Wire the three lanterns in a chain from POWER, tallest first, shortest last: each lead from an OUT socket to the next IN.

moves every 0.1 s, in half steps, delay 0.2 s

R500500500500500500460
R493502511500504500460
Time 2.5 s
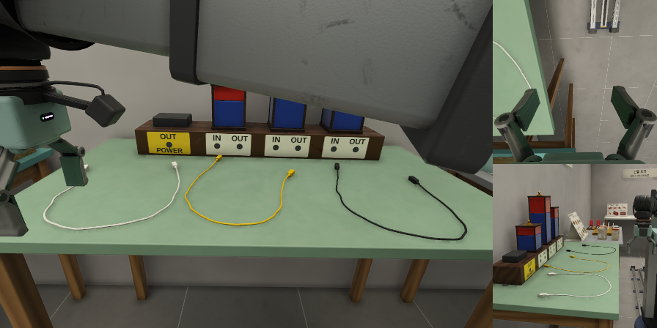C523 R441543314500600500501500400096e464489304

R485504525500510502460
R471508550501518504500
R456510575500528506460
R445514595502538509476
R435516609501544511500
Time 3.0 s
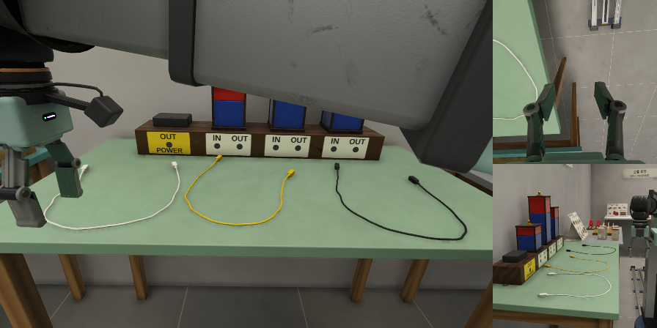C523 R438544320498600500493500400042e461490309

R433516617503546511500
R432516621503548511500
R431518623503548511500
R429518622506548510500
R429518622506550510500
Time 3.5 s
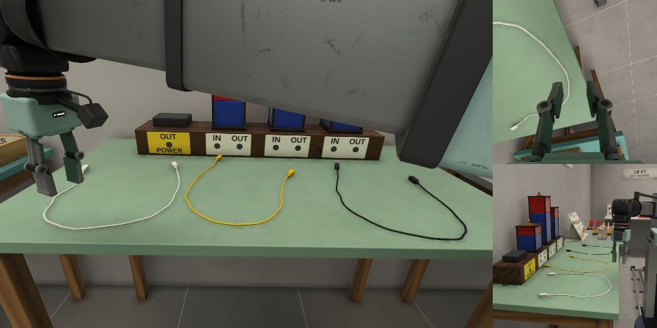C523 R425547342492600503462500407034e451493328

R430516620508550510500
R432516621508550510500
R431518623508548510500
R429518622508548508500
R429518622508548508500
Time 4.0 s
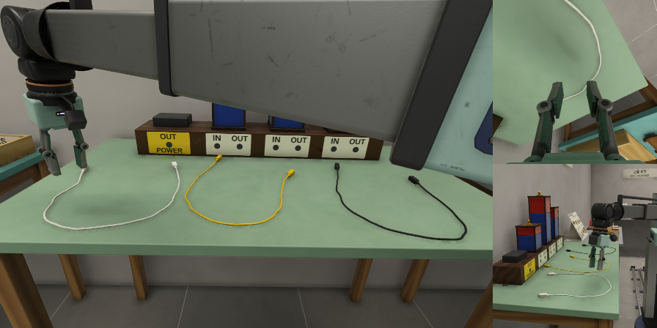C523 R411551367488599511433500425034e439496347

R431518623511548507500
R432518621511548507500
R432522619511548507500
R435526616509546504500
R443530603509542504500
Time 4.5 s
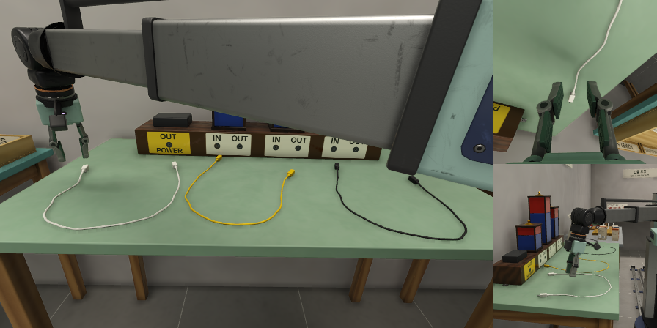C523 R398554389488597520414500448034e427499361

R454530583507534504500
R469522558506524501500
R481512532504512501500
hold
hold
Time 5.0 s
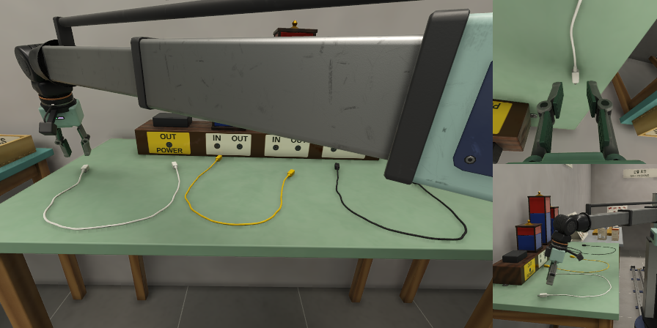C523 R388559407492596528404500472034e413505377

hold
R500504500
R500514502
R500530506
R499548512
R496562517
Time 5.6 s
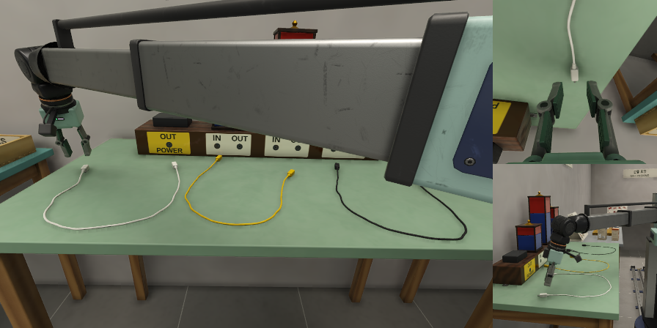C523 R388561407492596528404500472034e412507377

R496560517
R494550515
R498532508
R499516504
hold
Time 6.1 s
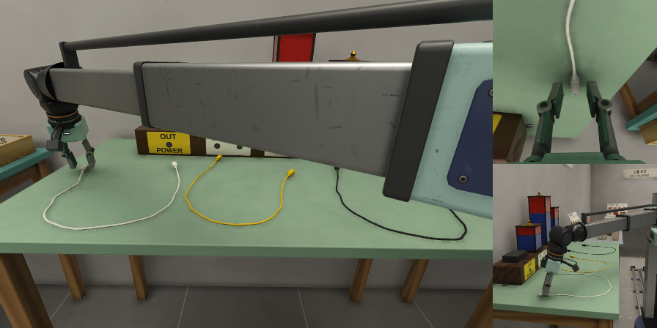C523 R387571410492596528404500472034e412516380

R500500500500500500466
R500500500
hold
hold
hold
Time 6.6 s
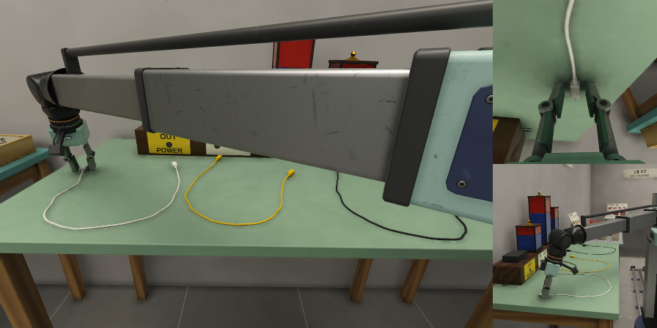C523 R387573411492596528404500472014e412517380

hold
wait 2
R507484504
R518468509500502500500
R545456518500506500500
R572454525500512500500
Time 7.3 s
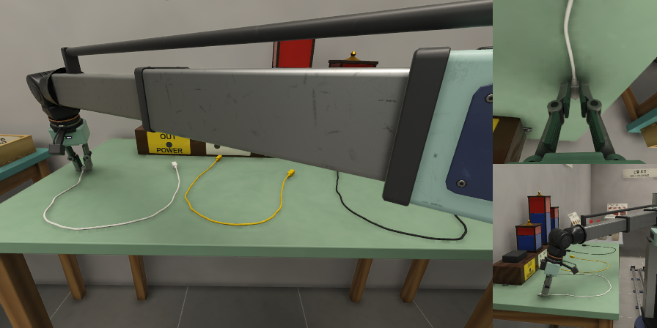C523 R388571411492596528404500472013e412515380

R599466532500516500500
R619476537500518500500
R628488539500518500500
R634496542500520500500
R633500544500520500500
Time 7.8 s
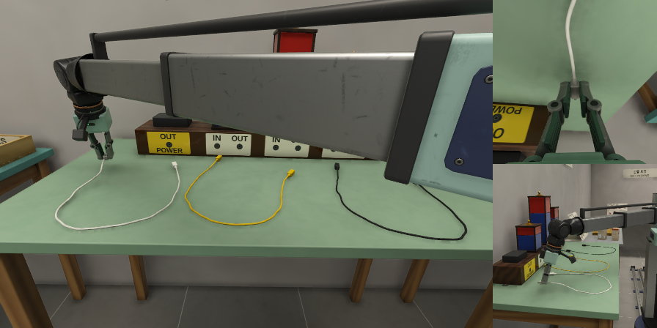C523 R406564417495596529402500482013e429509385

R633502546500520500500
R623502552500518500500
R607502556500518498500
R578502557500514498500
R546500553500510498500
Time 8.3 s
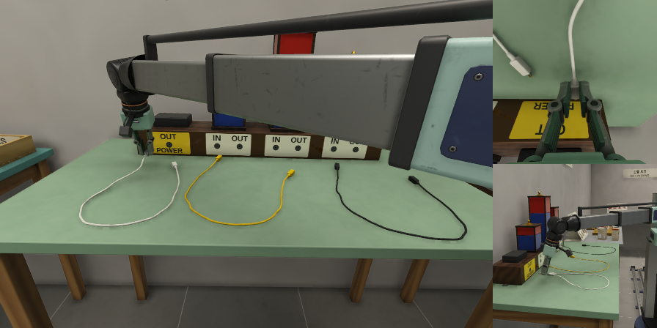C523 R432564427498596529400500495013e450510393

R524500537
R509500521
hold
hold
hold
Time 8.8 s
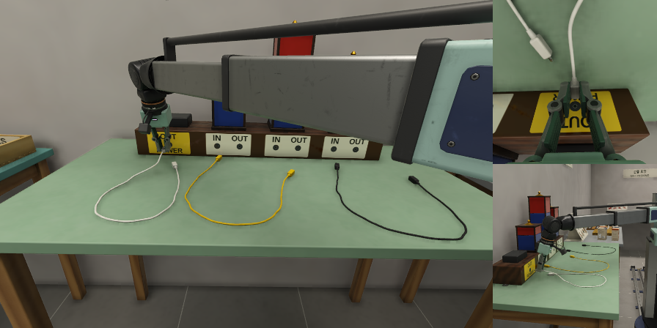C523 R438565434500596529400500499013e455510399

hold
R500498508
R500498516
R500498525
R499500527
R500500525
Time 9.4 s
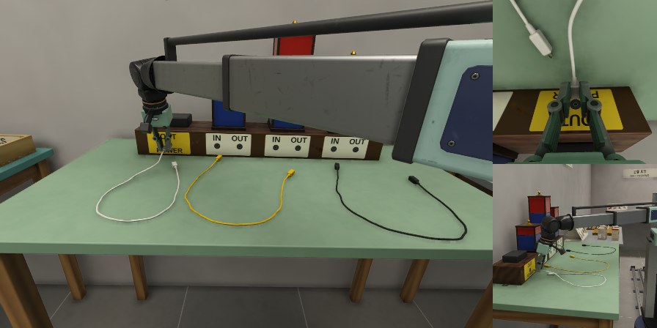C523 R438564436500596529400500499013e455510401

R501500521
R499500518
R499500518502500500500
R499500520
R498500522504500501500
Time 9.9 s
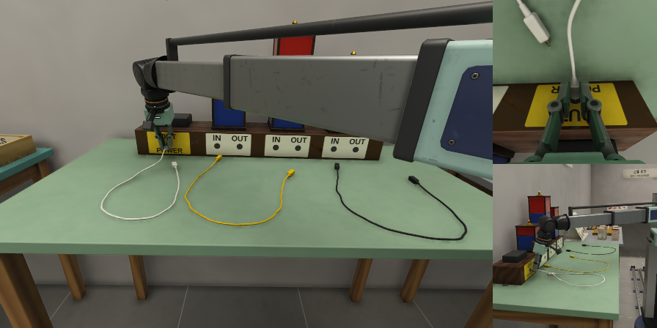C523 R438564440500596529400501499013e454510405

R500500525
R500500525506500501500
R498500522
R498500522
hold
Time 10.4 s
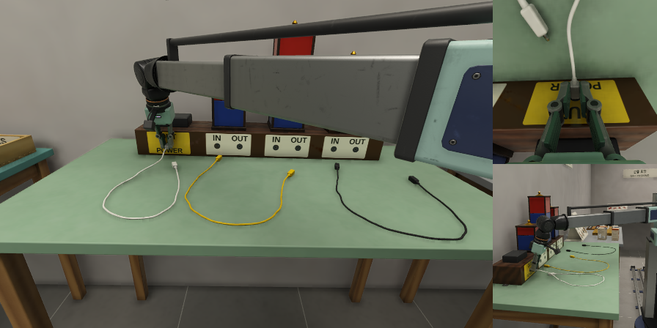C523 R438564441500596529400500500013e454510406

hold
R498500516504498501500
R498500508
R500500502502498500500
R499500496
R501500496500500500500
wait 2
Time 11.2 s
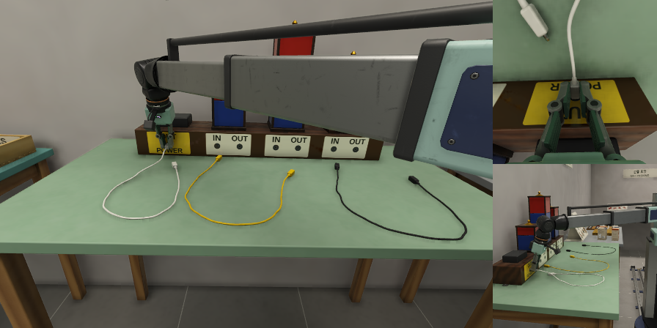C523 R438564441500596529400500499013e455510406

hold
R500500498500500500521
R500500500
hold
hold
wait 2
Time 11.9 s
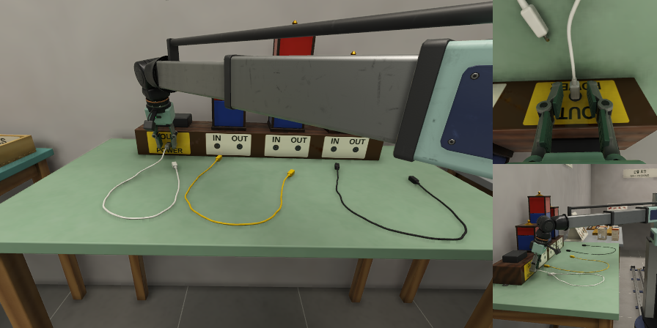C523 R438564441500596529400500499034e455510406

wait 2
R501486496
R502472492
R506456477500496500500
R514448460500490500500
R527458437500480500500
R540474417500474500500
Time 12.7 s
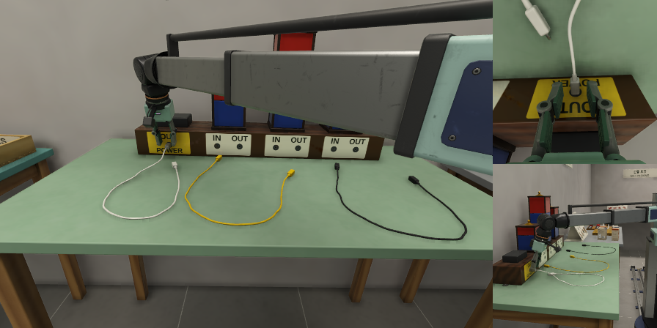C523 R438560439499596529400500498034e456505403

R544496408500470500500
R544512410500470500500
R538522423500474500500
R530522438500480500500
R518516461500486500500
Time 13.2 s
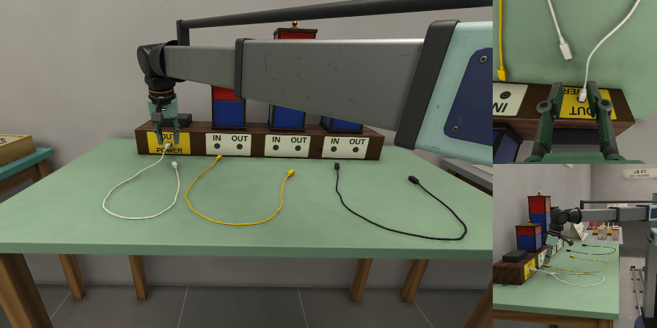C523 R446557423494596529402500480034e467503387

R509508480
hold
hold
hold
hold
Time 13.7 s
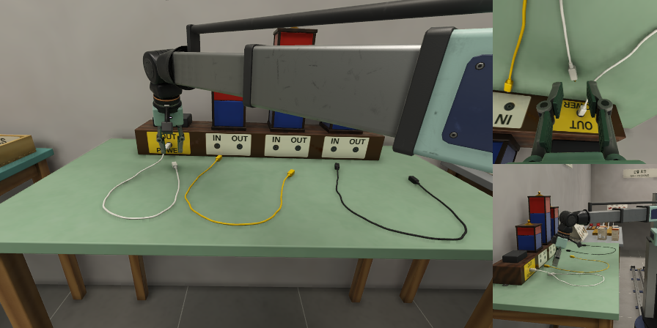C523 R449559417492596528404500473034e470505382

R503516505500494500500
R503532511500488500500
R504552517500482500500
R501564521500478500500
R497562518500482500500
R496552515
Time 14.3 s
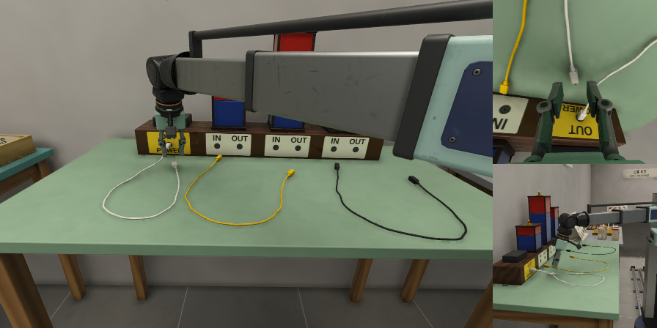C523 R449565419490596528406500467034e472511385

R498534510
hold
hold
R500502500500500500466
hold
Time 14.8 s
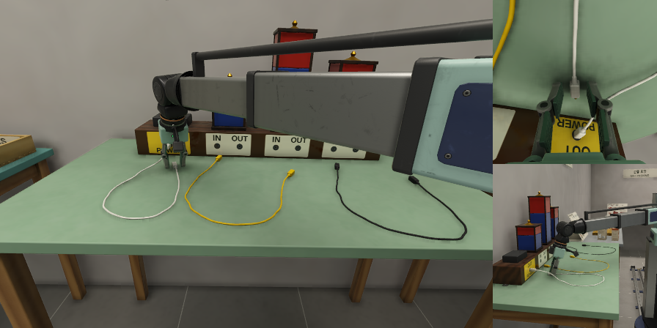C523 R449573421488596527408500461034e472517387

hold
hold
hold
hold
hold
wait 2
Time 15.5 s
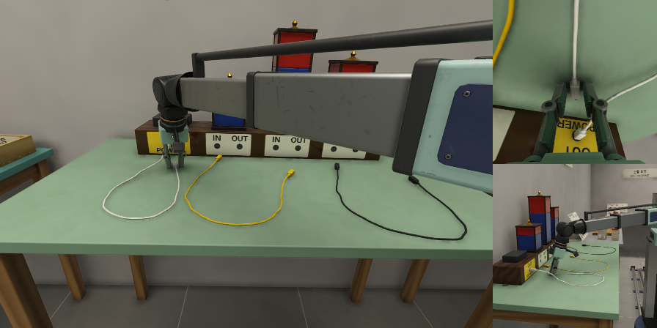C523 R449573421488596527408500461013e472517387

hold
R510484502500502500500
R524470504500504500500
R552456507500508500500
R580454510500512500500
R608462513500516500500
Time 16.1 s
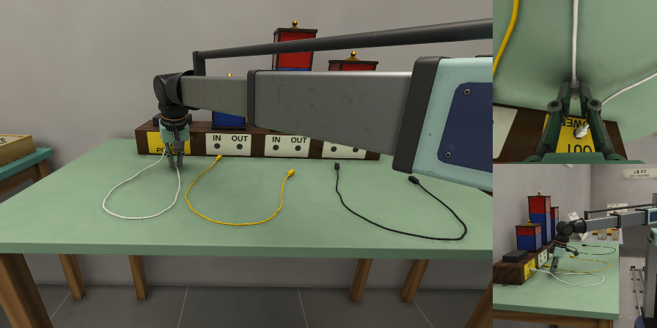C523 R451570421489596527408500462013e475514387

R624476515500518500500
R636488516500520500500
R640496517500520500500
R642498518500520500500
R642500518500520500500
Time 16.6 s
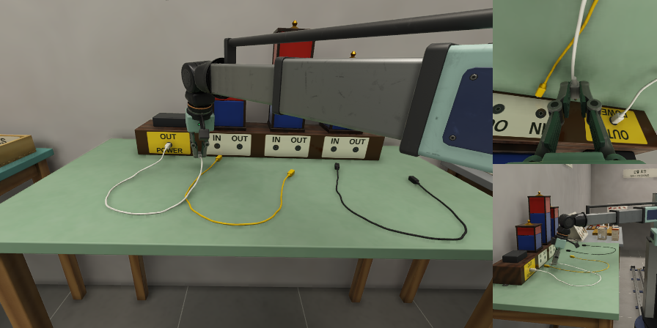C523 R473564424492596528404500472013e495510388

R640502517500520498500
R642502518500520498500
R642502518500520498500
R642500518500520500500
R633500520500520500500
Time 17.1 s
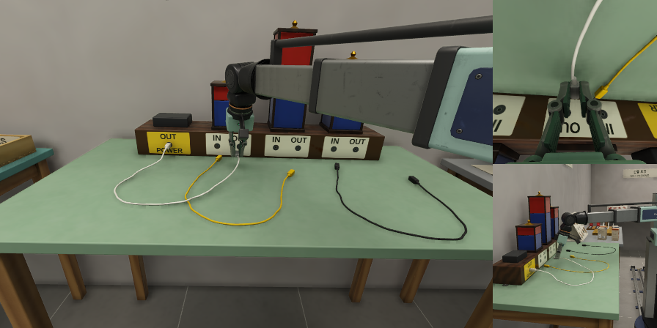C523 R501565428496596529401500486013e518510389

R622502523500518500500
R593502530500514498500
R564502533500510498500
R535500525
R517500515
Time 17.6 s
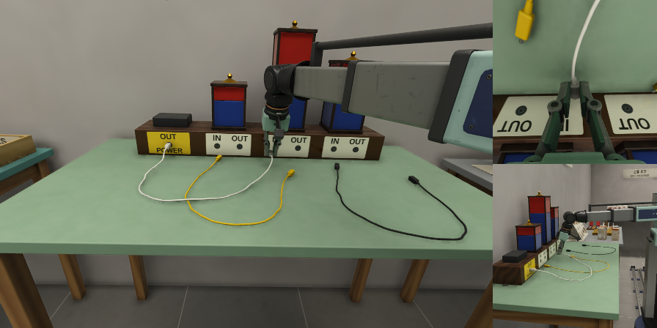C523 R525565432499596530400500498013e536510393

hold
hold
hold
hold
R498498508
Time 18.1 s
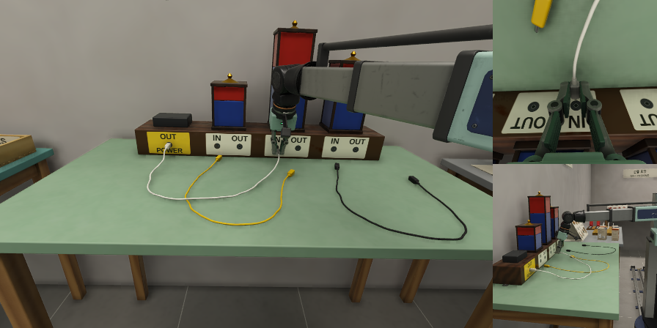C523 R529565435500595530400500499013e537510395

R498498516
R498498522
R500500523
R500500523
R499500520
R499500518
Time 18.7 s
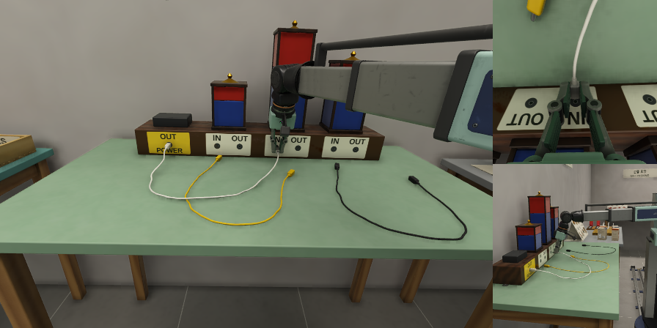C523 R528565439500596530400500499013e537510398

R499500518502500500500
R499500518
R498500522504500501500
R500500525
R500500525
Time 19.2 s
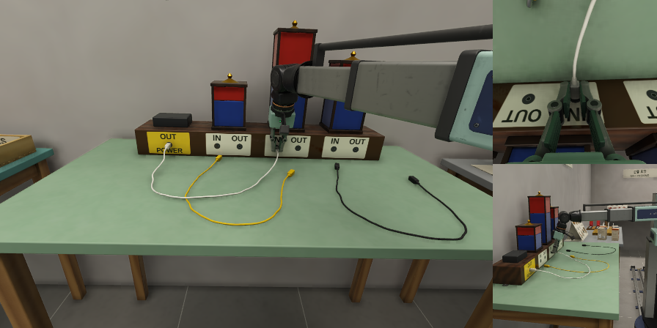C523 R528565441500596530400500500013e537510401

R498500522506500500500
hold
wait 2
R498500516504498501500
R500500508
R500500502502500500500
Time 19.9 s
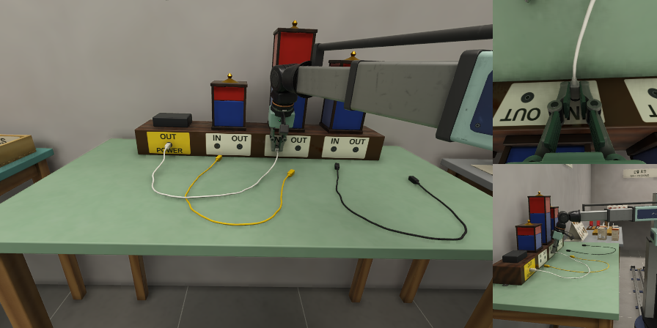C523 R528565442500596529400500500013e537510402

R499500498500500500500
R499500496
hold
hold
R500500498500500500521
R500500500
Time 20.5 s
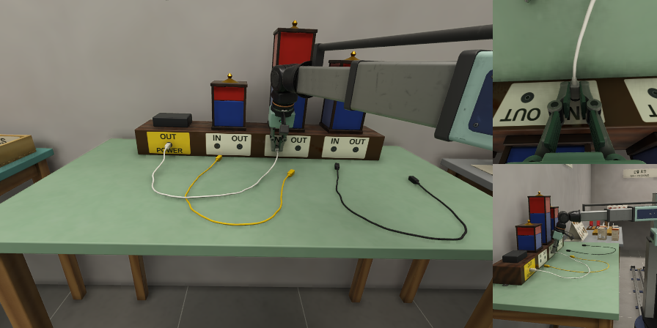C523 R528565442500595530400500500013e537510401

hold
hold
hold
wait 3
R503482495
R509464488
